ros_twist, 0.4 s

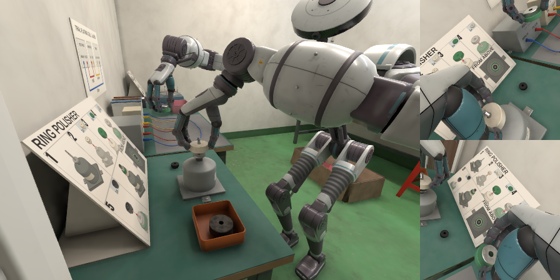R 699 -300 203, 0 0 -100, 90 44 -1, 43, tips 22 24 153, 34 88 155, 9 88 154. L 699 -1 151, 0 0 -100, -79 62 0, 48, tips 22 -23 153, 30 -91 155, 6 -90 155. Camera 956 474 373, -49 -79 -37, -85 53 1

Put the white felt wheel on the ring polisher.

right_twist: {linear: {x: 0.000, y: 0.000, z: 0.000}, angular: {x: 0.00, y: 0.00, z: 0.00}}
right_gripper: {position: 0.028}
right_thumb: {thumb_x: 0.000, thumb_y: 0.000, thumb_z: 0.000}
right_index: {index_x: 0.000, index_y: 0.000, index_z: 0.000}
right_middle: {middle_x: 0.000, middle_y: 0.000, middle_z: 0.000}
left_twist: {linear: {x: 0.001, y: 0.000, z: -0.030}, angular: {x: 0.00, y: 0.00, z: 0.00}}
left_gripper: {position: 0.033}
left_thumb: {thumb_x: 0.000, thumb_y: 0.000, thumb_z: 0.000}
left_index: {index_x: 0.000, index_y: 0.000, index_z: 0.000}
left_middle: {middle_x: 0.000, middle_y: 0.000, middle_z: 0.000}
